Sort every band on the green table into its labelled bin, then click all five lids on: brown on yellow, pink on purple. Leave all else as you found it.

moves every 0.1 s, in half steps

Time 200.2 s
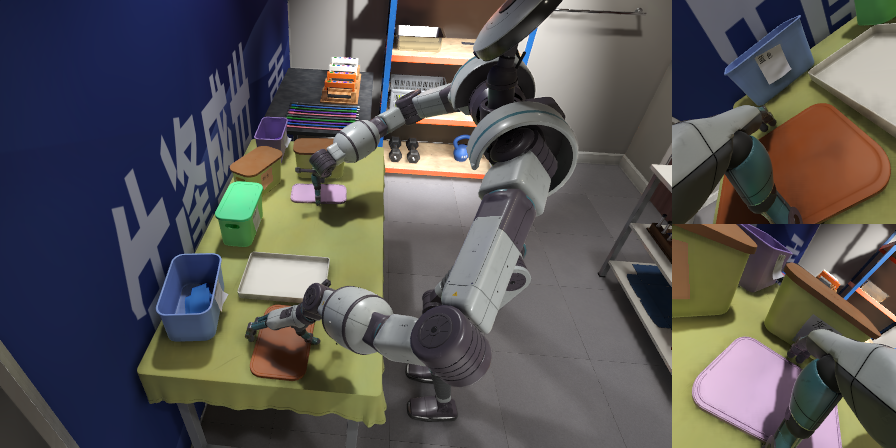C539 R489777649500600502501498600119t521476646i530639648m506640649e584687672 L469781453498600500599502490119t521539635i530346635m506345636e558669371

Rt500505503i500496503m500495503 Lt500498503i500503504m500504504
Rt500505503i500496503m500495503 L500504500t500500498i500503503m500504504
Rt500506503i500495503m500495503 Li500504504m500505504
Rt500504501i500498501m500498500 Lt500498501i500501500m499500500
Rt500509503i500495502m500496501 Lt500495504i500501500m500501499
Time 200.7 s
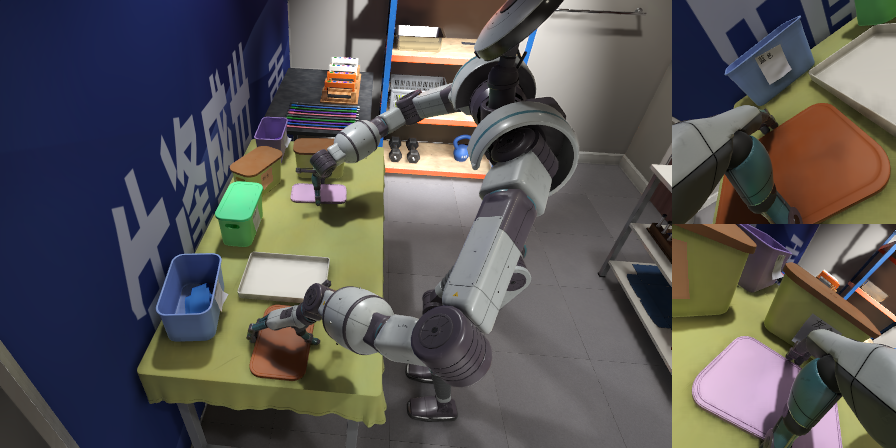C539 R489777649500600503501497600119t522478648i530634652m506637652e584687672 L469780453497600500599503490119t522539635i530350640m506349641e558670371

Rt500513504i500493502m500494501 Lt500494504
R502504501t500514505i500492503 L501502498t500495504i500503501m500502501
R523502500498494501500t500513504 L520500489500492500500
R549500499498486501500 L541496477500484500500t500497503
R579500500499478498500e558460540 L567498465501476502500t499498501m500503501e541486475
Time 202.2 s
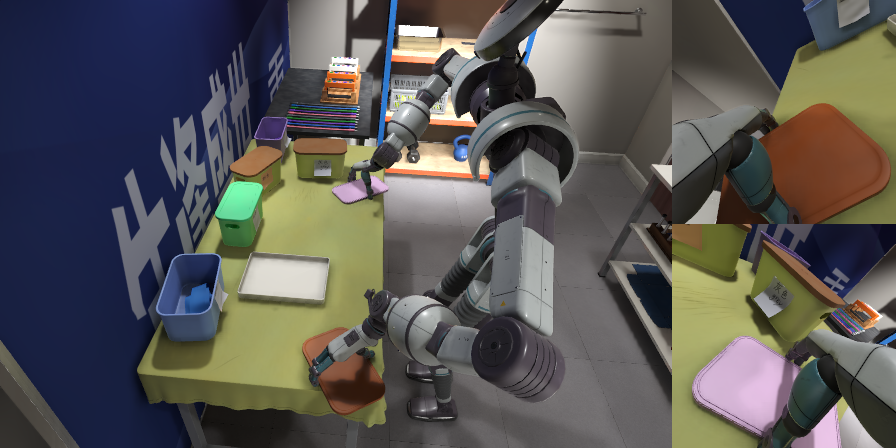C539 R537776660499600502445498583119t523480649i530634652m506635652e622650693 L515780429498600499588503547119t521537637i530352640m506351640e582660358

R552500586500466500500 L582502457499468498500e524480489
R547500589500466500500 L569502463499474498500
R545502590498468501500 L551502474498482501500t500499501i500502501
R539502591498474501500 L527502485498490501500i500501500
R533500593500482500500 Lt500500499i500499500m500499500
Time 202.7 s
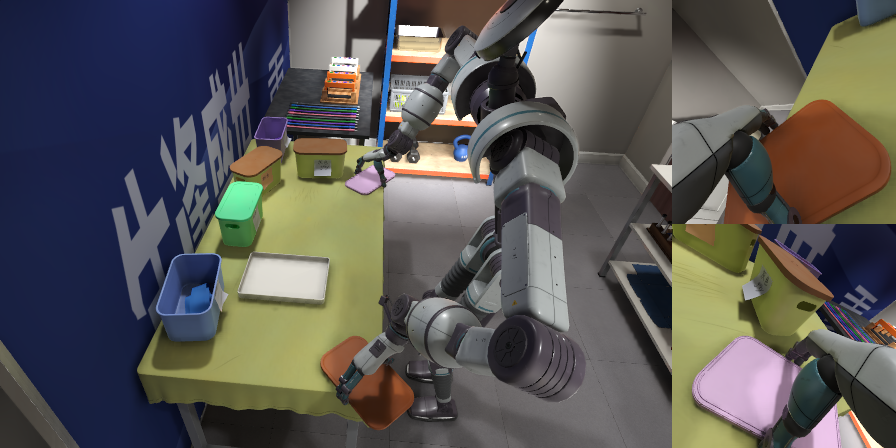C539 R549776682498600501424498565119t523480649i530634652m506635652e630630694 L530780421498600499577502564119t521537637i529352640m506351641e587656355

R526502597500494500500 L502500499t500501498i500499499m500499499
R521502596500504500500 L502500499t500501498i500498499m500498499
R518500597500510500500 Lt500501498i500498498m500498498
R513500596500510500500 Lt500503497i500495496m500495496
R511502596500510500500 L500500500t500502498i500495496m500495496
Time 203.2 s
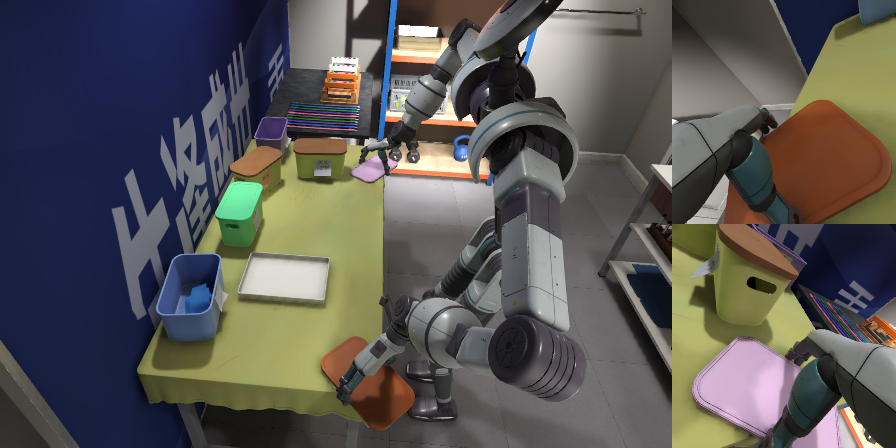C539 R555776706498600501425497566119t522480649i530634652m506635652e632624694 L530780420498600498577502564119t521539634i530348638m506348638e587655355

R511502596499510498500t501512503i499492502m499496501 Li500496497
R513500596499510498500 Li500498498m500498499
R513500596500510500500 Li500499499m500499499
R513502596500510500500 Li500499499m500499499
R513502594502510499500
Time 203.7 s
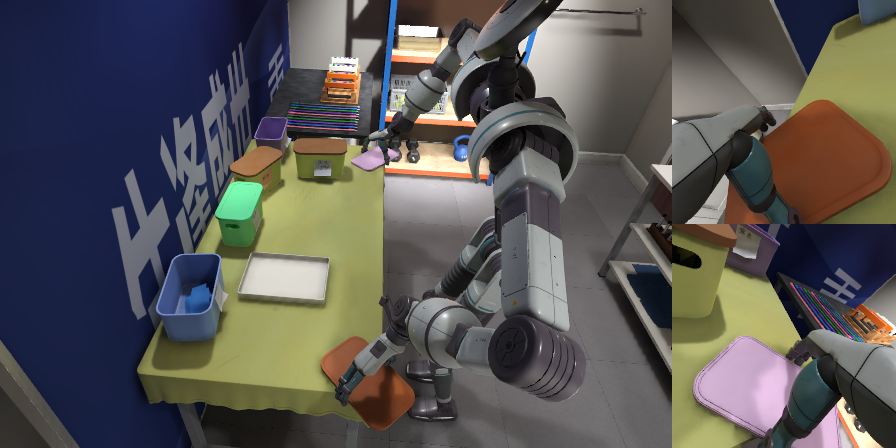C539 R558776730498600501430498572119t523481649i530635651m506635652e632625694 L530780420498600498577502564119t521540633i530344634m506344635e587655355

R512502592502510499500
R511500588500510500500
R509500574500508500500
R509500556t500508503i500493503m500496501
R503502528t500503501i500498501m500499500
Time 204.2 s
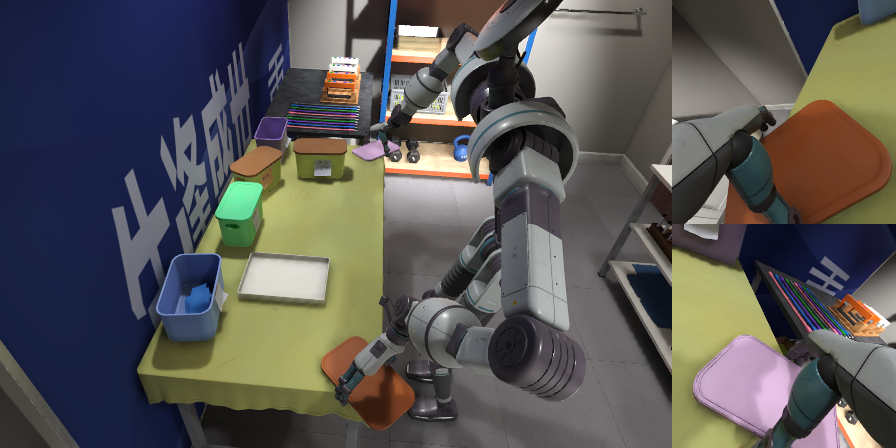C539 R560776751498600501435498576119t523481649i530635651m505635652e631629694 L530780420498600498577502564119t521540633i530344634m506343635e587655355

R501500510500502500500t500500499i500500499m500501500
R500500500t500500499i500501499m500501499
Rt500500499i500501499m500501499
Rt500499500i500501500m500501499
Rt500497498i500503498m500503498
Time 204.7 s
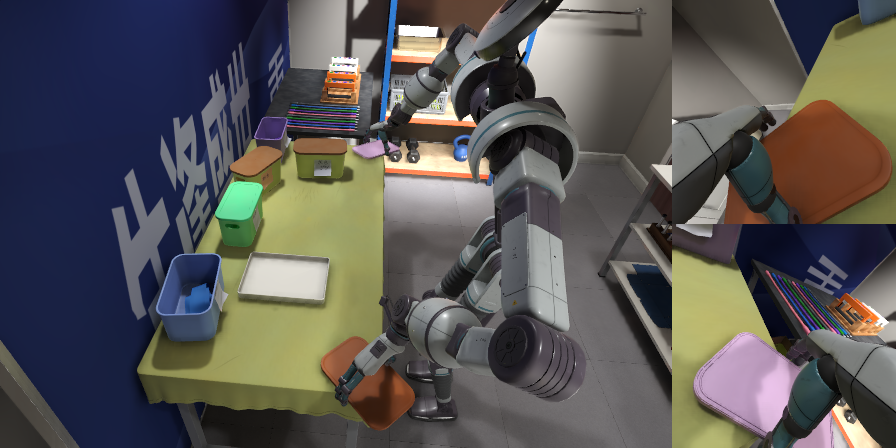C539 R560776752498600501436498577119t523479648i530637650m505636651e631629694 L530780420498600498577502564119t521540633i530344634m506343635e587655355

Rt499494496i500506496m500506496
Rt499496497i500505496
Ri500503498
Rt499500500
R502500501
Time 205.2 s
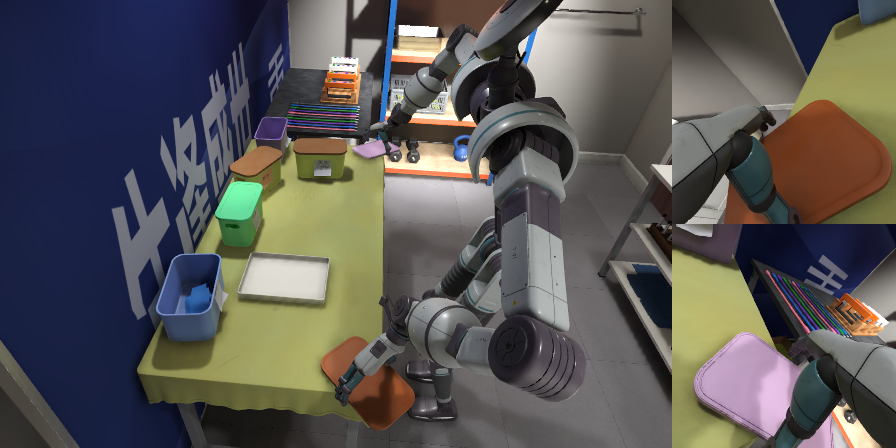C539 R560776752498600501436498577119t522475645i530642646m505642647e631629694 L530780420498600498577502564119t521540633i530344634m506343635e587655355

R503500503
hold
hold
hold
R501506502497500503500 L500498500
R500510506491500506500 L500496500
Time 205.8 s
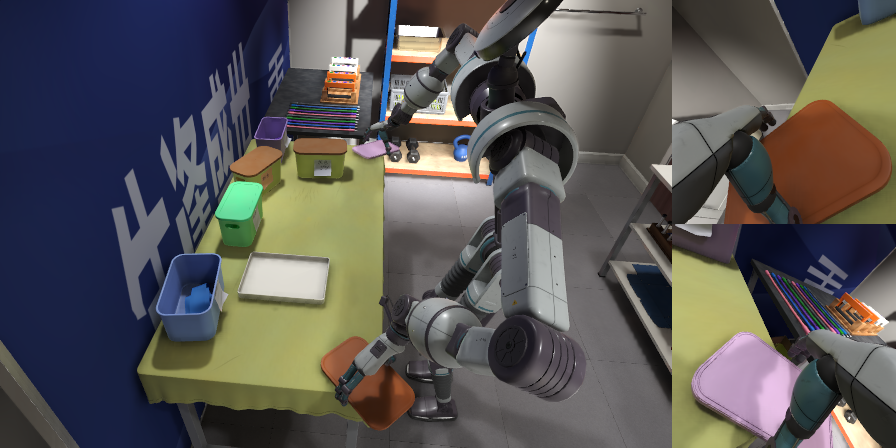C539 R561777752497600500436498577119t522475645i530642646m505642647e631629694 L530780420498600498577502564119t521540633i530344634m506343635e587655355

R500514508490500509500 L500494500
R502512508491500506500 L500488500
R501510504 L502476499
R501506502 L500458500
L499440498
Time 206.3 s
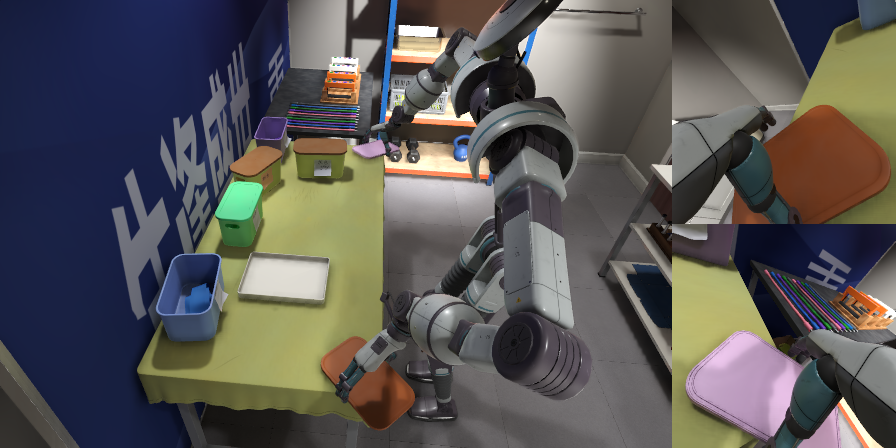C539 R561779753493600495436500577119t522475645i530642646m505642647e630633694 L530774420498600498577503564119t521540633i530344634m506343635e589652354

R499502498t500503502i500495503m500496503 L500430500
R498500499t500505503i500494504m500495504 L502426499
R498500499t500504503i500494504m500494504 L500436500
Rt500504502i500496502m500496502 L500450500
R499500498t500501500m500498500 L500470500
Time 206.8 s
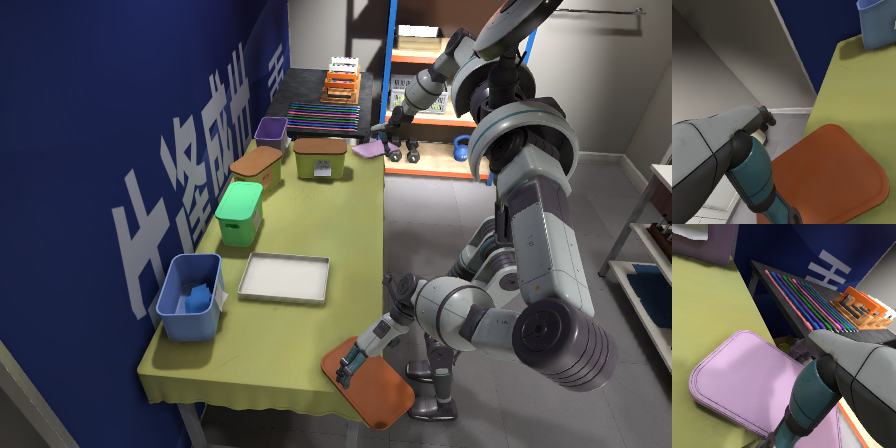C539 R560779753493600495436500577119t521477647i530637650m505636652e630633694 L530758420498600498577503564119t521540633i530344634m506343635e593641352

Rt500506501i500494502m500498500 L500486500
Rt500511503i500491503m500497500
Rt500512503m500497500 L500500500
Rt500511503i500489503m500495501
R500494500i499488504
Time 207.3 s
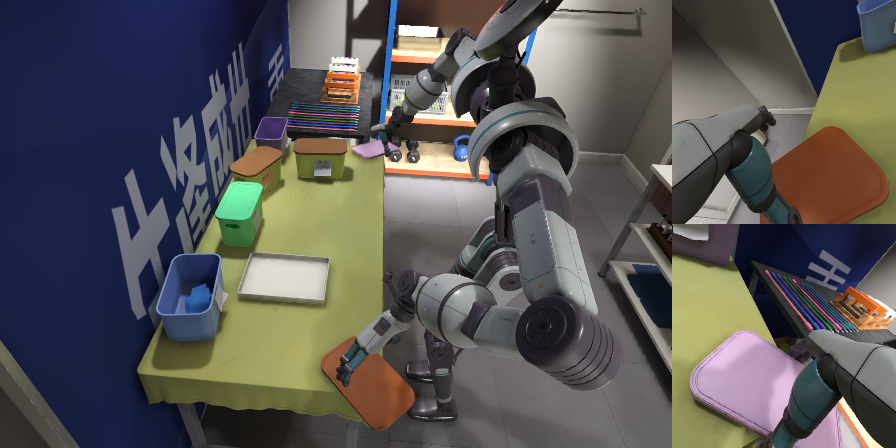C539 R560779753493600495436499577119t522482648i530637650m506636651e630633694 L530756420498600498577502564119t521540633i530344634m506343635e593640351

R500484500
R494478493500498500500m500494501
R483482482500496500500
R462488465500494500500
R442494445500490500500
